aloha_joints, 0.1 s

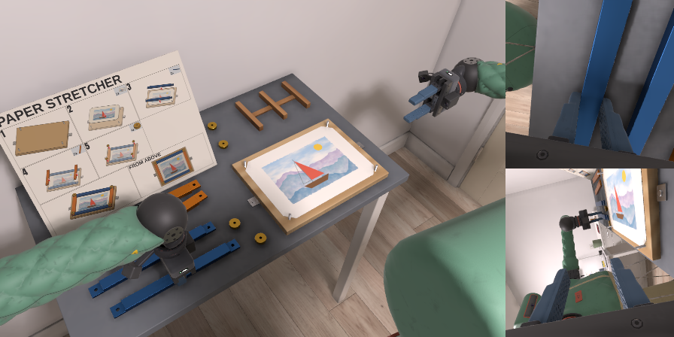R joints 102 86 -119 103 -5 79 -16, 591 -476 939, -11 99 -9, 1 -9 -100, 50. L joints 86 57 -98 138 -100 84 -2, 505 188 815, 0 0 -100, 99 10 0, 23. Torso joints 563. Base. Camera 70 242 1640, 57 -30 -76, -46 -89 1
[1.504, 0.996, -1.717, 2.416, -1.752, 1.463, -0.034, 0.21, 1.786, 1.508, -2.083, 1.793, -0.092, 1.371, -0.285, 0.45, 0.563, 0.000, 0.000, 0.000]

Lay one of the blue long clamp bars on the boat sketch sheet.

[1.526, 0.982, -1.693, 2.419, -1.712, 1.484, -0.022, 0.00, 1.786, 1.509, -2.083, 1.792, -0.091, 1.371, -0.286, 0.45, 0.563, 0.000, 0.000, 0.000]
